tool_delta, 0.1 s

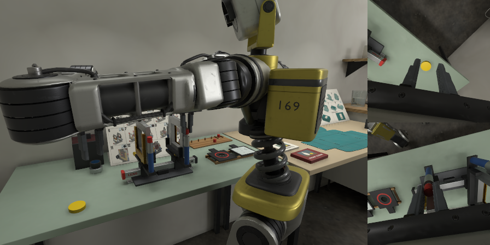R 10 232 802, 0 100 -1, -90 0 -44, 17. L -258 227 558, 0 100 0, -60 0 -80, 34. Base. Camera 450, 0 24 97, 100 1 0

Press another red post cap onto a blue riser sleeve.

R500500501500500500483 B500500500
